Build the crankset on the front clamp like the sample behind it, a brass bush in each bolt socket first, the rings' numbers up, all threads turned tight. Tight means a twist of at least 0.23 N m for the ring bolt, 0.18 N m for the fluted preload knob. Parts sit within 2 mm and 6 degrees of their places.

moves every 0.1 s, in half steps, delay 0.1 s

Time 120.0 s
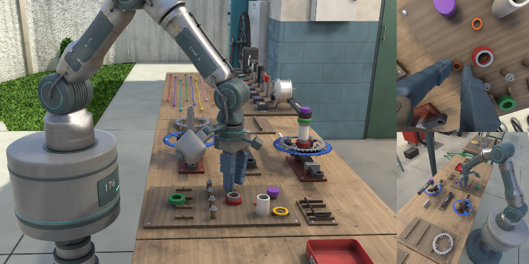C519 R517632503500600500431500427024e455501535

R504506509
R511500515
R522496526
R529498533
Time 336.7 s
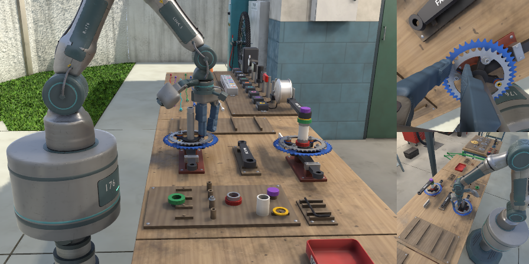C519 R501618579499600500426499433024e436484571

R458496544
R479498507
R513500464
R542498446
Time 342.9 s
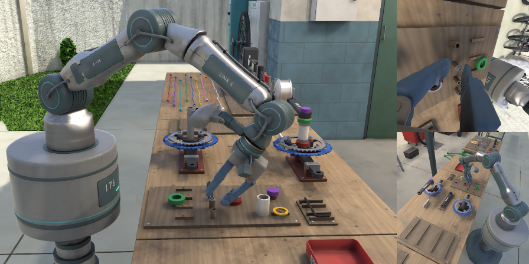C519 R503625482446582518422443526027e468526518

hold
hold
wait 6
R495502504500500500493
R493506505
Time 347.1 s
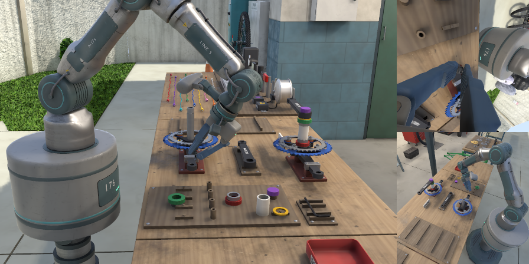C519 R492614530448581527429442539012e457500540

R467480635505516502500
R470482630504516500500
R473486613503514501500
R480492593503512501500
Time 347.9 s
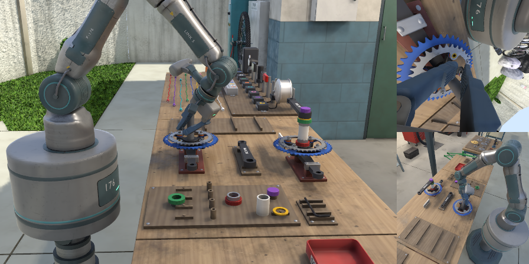C519 R483611571452580537437439549012e448491557

hold
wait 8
R497498499
R496498495
R492500492
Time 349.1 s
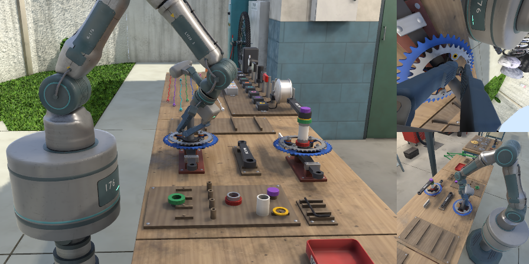C519 R483612571452579537438439549012e449491557

R492500490
R492498490
R492498490
R490500491
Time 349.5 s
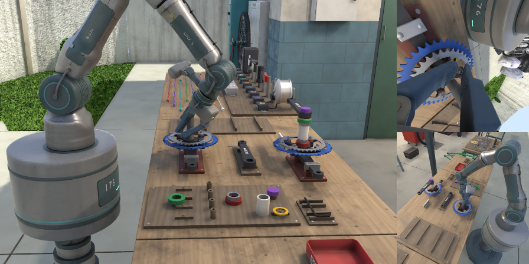C519 R481612569452579537438439549012e449491557

R492500490
R492500492
R493502494
R494502496
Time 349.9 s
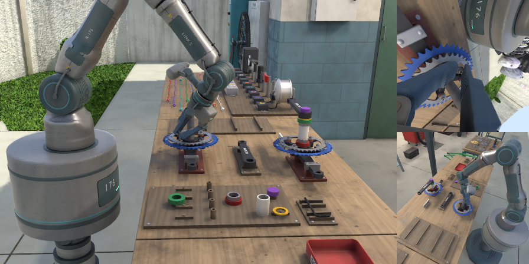C519 R480613568452579537438439549012e448491556

R497502499
R498502501
R498498501
hold
hold
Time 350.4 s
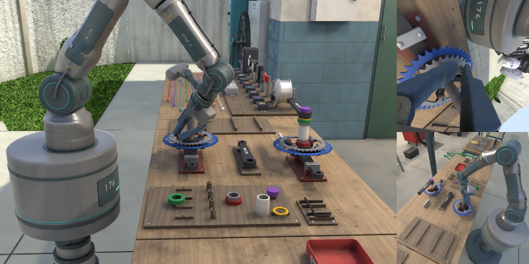C519 R480613567452579537438439549012e448491555

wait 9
R497498499
hold
hold
R499498498
hold
R500498500
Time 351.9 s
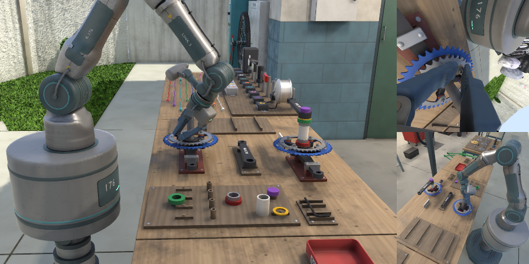C519 R480613567452579537438439549012e448491555

hold
R499498503
R497498503
hold
R496500502
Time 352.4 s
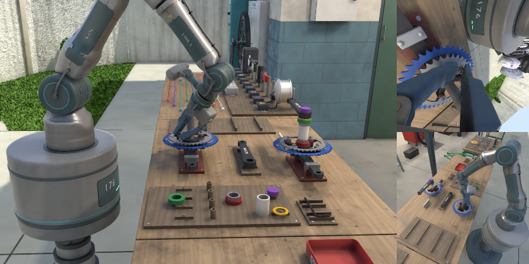C519 R480613567452579537438439549012e448491555

hold
R498498501
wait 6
R496498502
R494498502
hold
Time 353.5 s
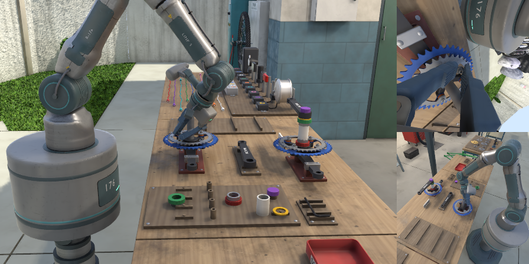C519 R480613568452579537438439549012e448491556

R496498500
R497498497
hold
R498498496
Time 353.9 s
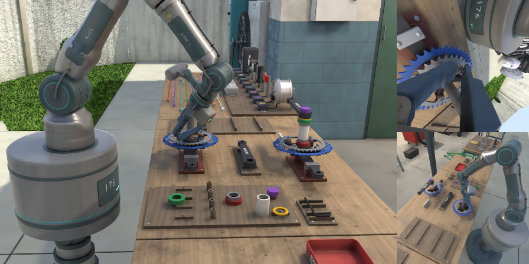C519 R479613567452579537438439549012e448491556

hold
R501498497
R502498499
R501498502
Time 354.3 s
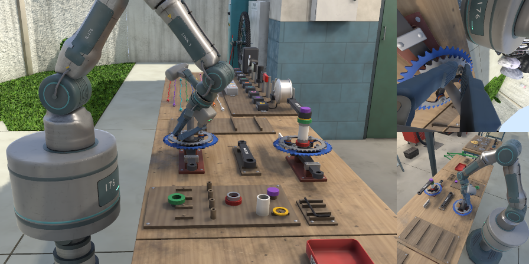C519 R480613567452579537438439549012e448491555

R500498504
hold
R497500503
hold
R498498501
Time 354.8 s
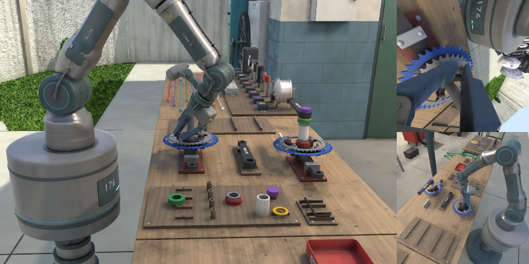C519 R480613567452579537438439549012e448491556

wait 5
R498494501
R499488503
R504490509
R511496517
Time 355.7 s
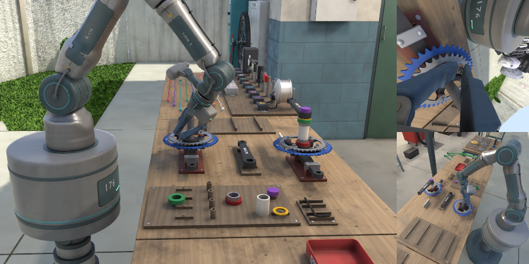C519 R480612568452579537438439549012e448491556

R512500519
R508498514
R503498507501502497500
hold
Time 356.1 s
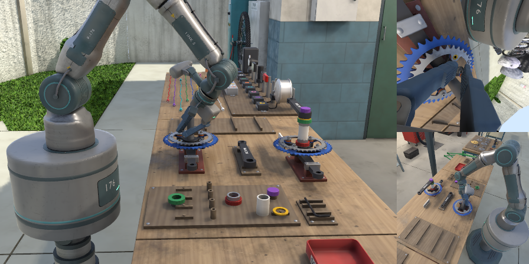C519 R483612571451579537438439549012e449491557

hold
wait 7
R497498499
R496498495
R493498494
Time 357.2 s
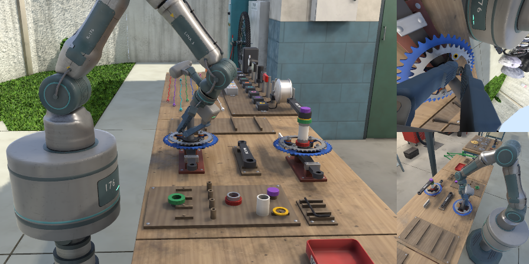C519 R483612571453579538438439549012e449491557

R492498492
R492498490
R492500490
R490500491
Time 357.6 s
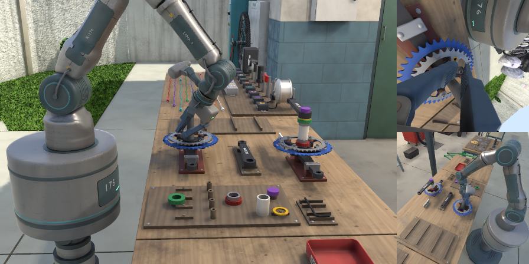C519 R482612569453579538438439549012e448491556

R490500491
R492498490498498501500
R493500494
R494502496
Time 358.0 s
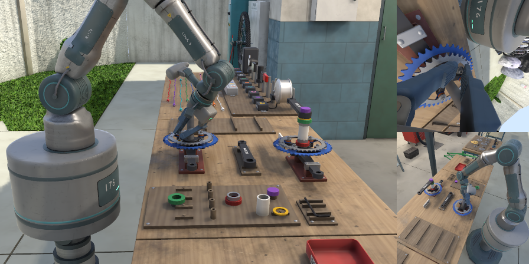C519 R480613567452579537438439549012e448491556

R497504497
hold
R498498501
hold
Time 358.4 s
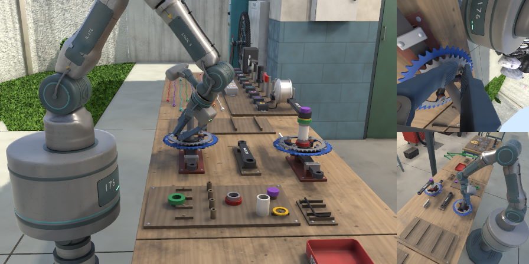C519 R480613567452579537438439549012e448491555

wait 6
R498498501
hold
hold
R497498499
hold
hold
R497498499
R499498498
hold
R500498500
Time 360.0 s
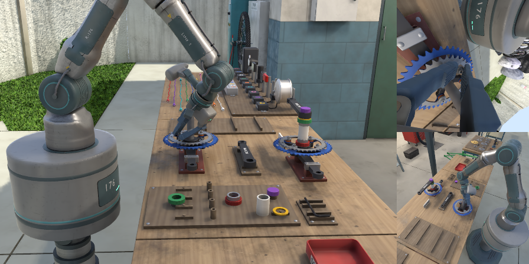C519 R480613567452579537438439549012e448491555

R499498503
hold
R499498503
R497498503
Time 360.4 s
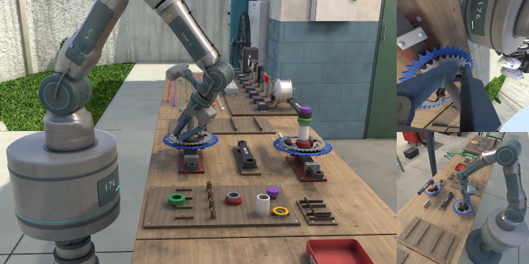C519 R480613567452579537438439549012e448491556

hold
R496500500
R495500498
R498498501
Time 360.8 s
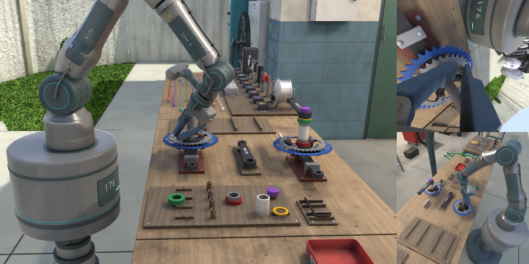C519 R480613567452579537438439549012e448491556

R498498501
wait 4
R496500502
hold
R498498501
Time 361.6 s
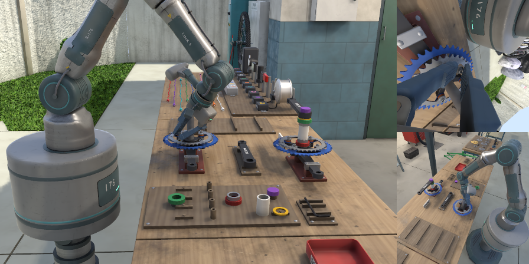C519 R480613567452580537437439549012e448491556

hold
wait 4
R496494500
R498490501
R504490509
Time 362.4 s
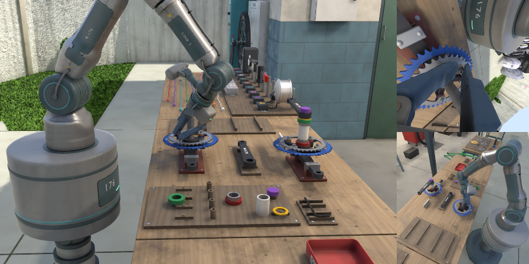C519 R480613568452579537438439549012e448491556

R511496517
R512500519
R510500513
R505498507502502499500
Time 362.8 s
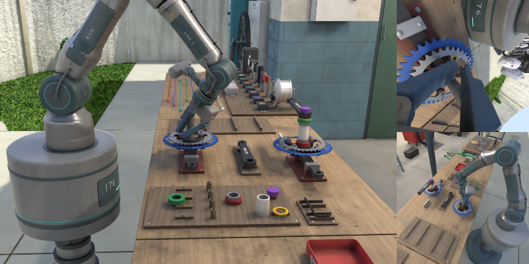C519 R482612571452579537438439549012e449491557

hold
hold
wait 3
R497498497
hold
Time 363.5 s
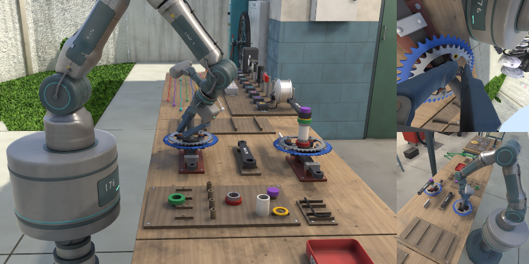C519 R483612571452579538438439549012e449491557

hold
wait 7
R497498497
R496498495
R492498492
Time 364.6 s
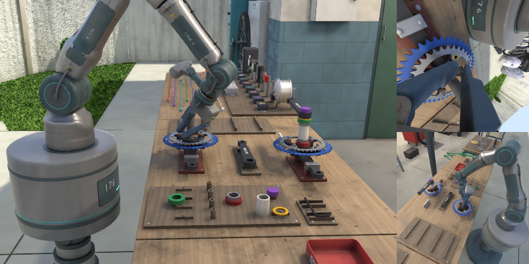C519 R483612571452579538438439549012e449491557

R492498492
R492500490
R490500491
R491498493500498500500
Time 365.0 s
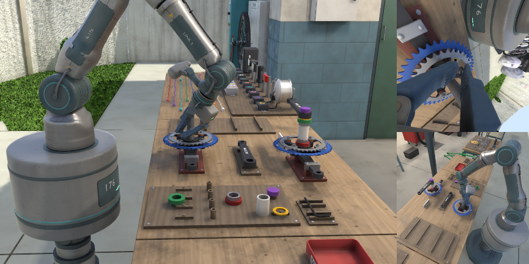C519 R482612569452579538438439549012e448491556

R491498493
R492500492
R495502493
R497502497
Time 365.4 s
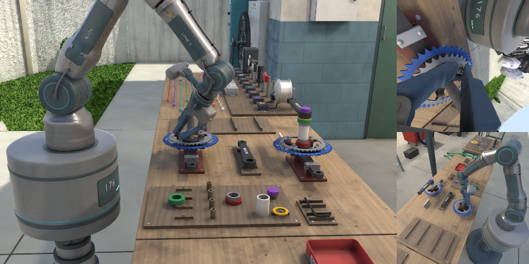C519 R480613568452579537437439549012e448491555

R497502499
R498502501
R498498501
hold
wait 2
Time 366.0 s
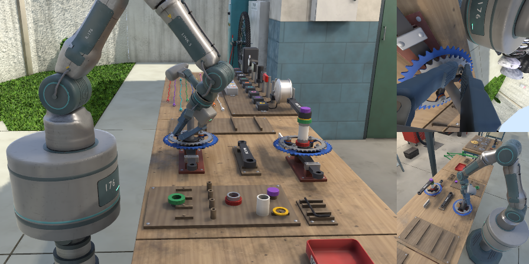C519 R480613567452579537437439549012e448491555

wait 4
R496498502
hold
R496498500
hold
R499498498
R499498498
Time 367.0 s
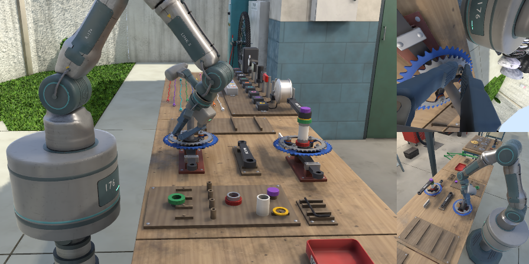C519 R479613567452579537437439549012e448491555

R499498498
hold
R500498500
R501498502
hold
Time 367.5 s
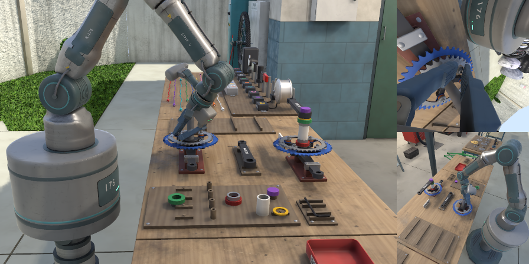C519 R480613567452579537437439549012e448491555

R497498503
hold
hold
R496498500
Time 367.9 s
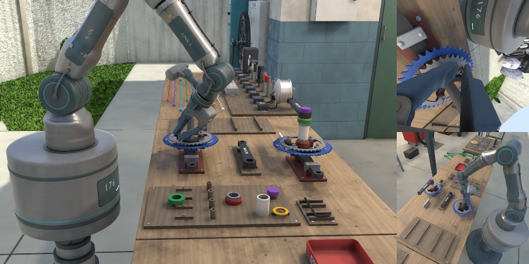C519 R480613567452579537437439549012e448491555

hold
R496498500
R497498497
hold
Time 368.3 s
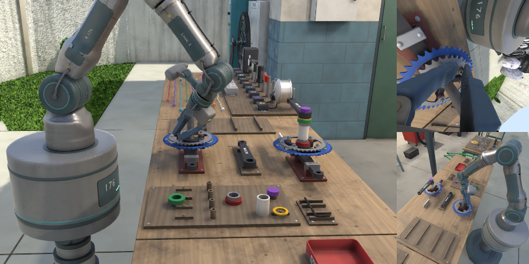C519 R479613567452579537437439549012e448491555

R499500498
R502500499
R498498501
R496498500
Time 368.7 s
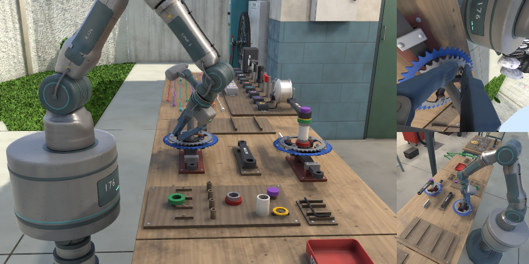C519 R480613567452579537438439549012e448491555

R496498500
hold
hold
hold
hold
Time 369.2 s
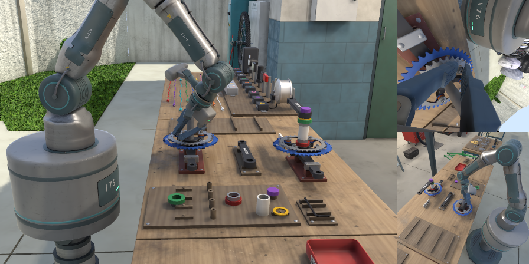C519 R479613567452579537437439549012e448491555

R499498503
R498498505
hold
R494500502
R496500500
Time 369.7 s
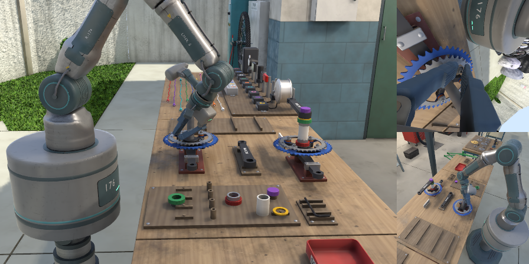C519 R480613567452579537437439549012e448491555

R498498501
R496498502
hold
hold
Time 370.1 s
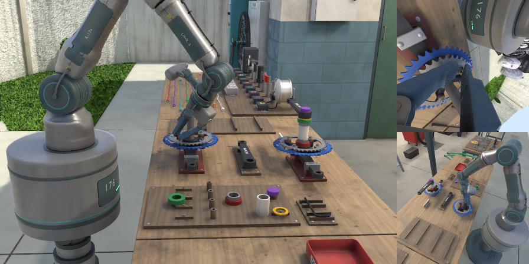C519 R480613567452579537437439549012e448491555

hold
hold
hold
R497500499
hold
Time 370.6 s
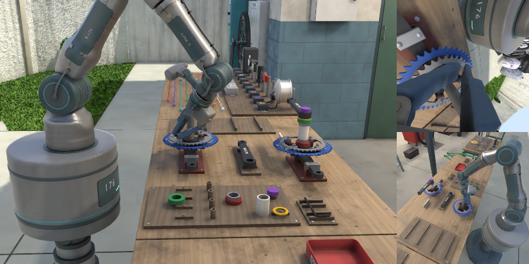C519 R479613567452579537437439549007e448491555

hold
hold
R497492499492500492500
R497488499486500482507
R492486497477500471500
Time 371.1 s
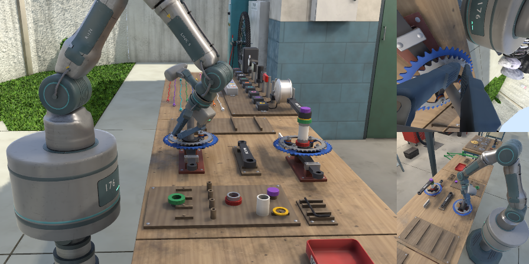C519 R479613567453581536436441550008e446490556

R489490494470500460511
R486492488466500456500
R486494486466500456504
R488496486470500460500
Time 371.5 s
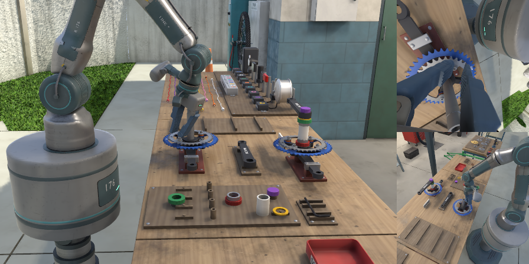C519 R477611565476596518425471559020e427480562

R491496489475500467500
R495498493485500480500
hold
hold
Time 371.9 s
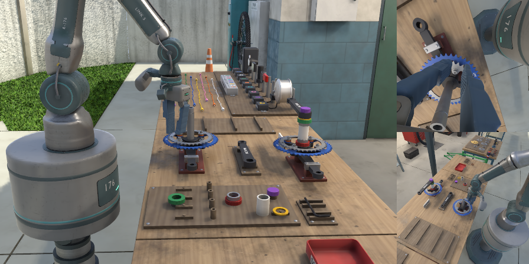C519 R476611563500600500421500561024e411476566

hold
hold
hold
R496498500
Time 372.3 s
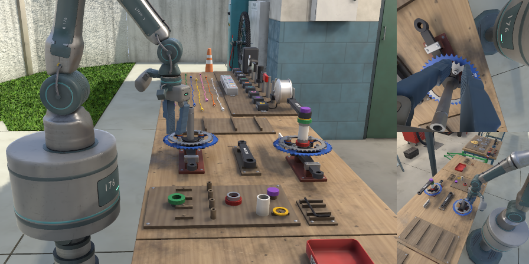C519 R476611563500600500421500561024e411476566

hold
hold
R497498499
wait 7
R500510500
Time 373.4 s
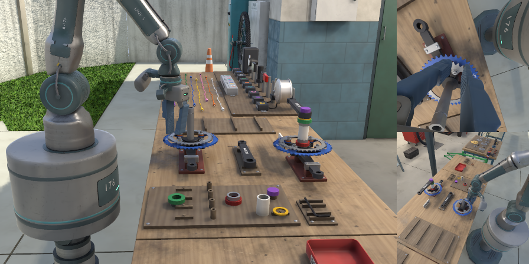C519 R475611563500600500421500561024e411476566

R500520500
R500524500
R498518501
R498512501
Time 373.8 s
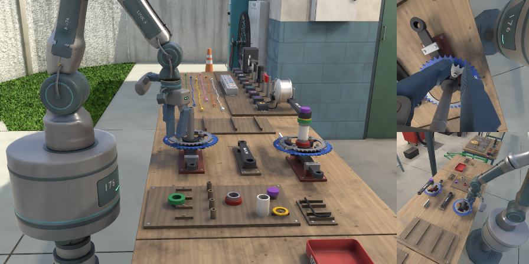C519 R476614563499600500421500561024e415477565

R500506500
R508502494
R517500493
R529498518
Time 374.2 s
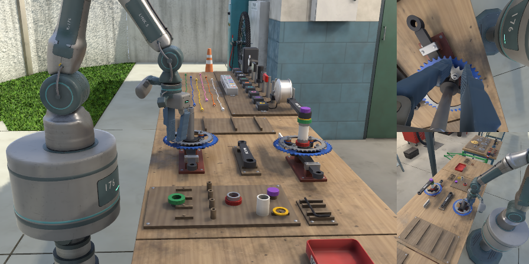C519 R477617563500600500421500561024e418478565

R541498546
R532498545
R504498520
R470498480
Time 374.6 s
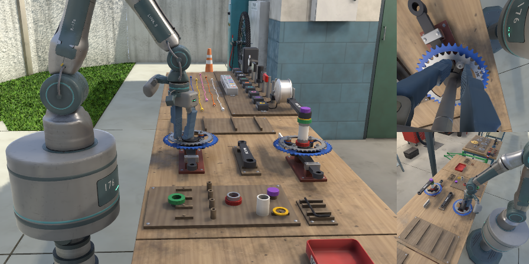C519 R481617568498600500421499561024e422479567

R455498454
R475498456
R507498480
R532498519
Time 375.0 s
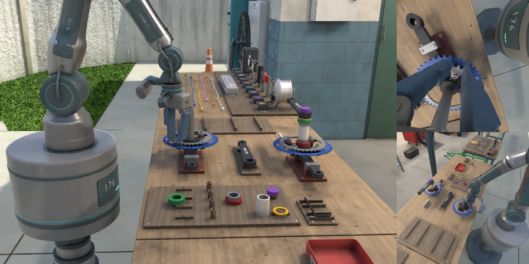C519 R476617564500600500421500561024e418478565

R541498546
R532498545
R504498520
R473498481
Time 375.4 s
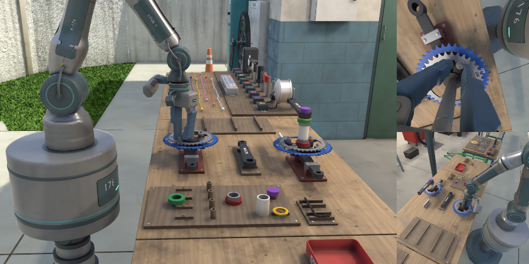C519 R482617569499600500421499561024e422479567

R457496455
R473496457
R504498479
R532500519
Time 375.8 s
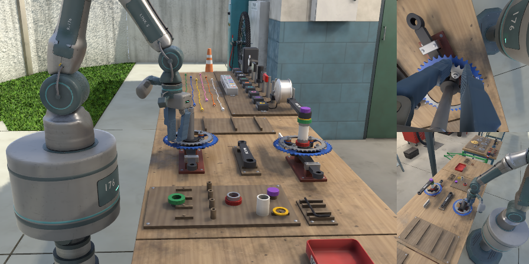C519 R476617563500600500421500561024e418478565

R542500548
R532498545
R504498520
R473498481
